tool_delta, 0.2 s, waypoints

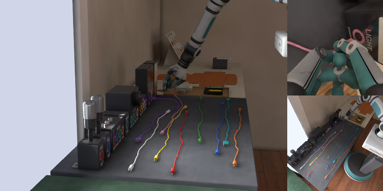R 123 475 2308, -50 86 10, -8 -16 98, 12, tips 0 13 126, 10 -5 147, 5 9 147, 15 -10 105, 22 8 81. Base. Camera 519, 0 21 98, 100 0 0

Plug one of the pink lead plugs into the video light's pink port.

R505502502500497500509t500514475i495508497m501490496r498493490l498498512 B500500500
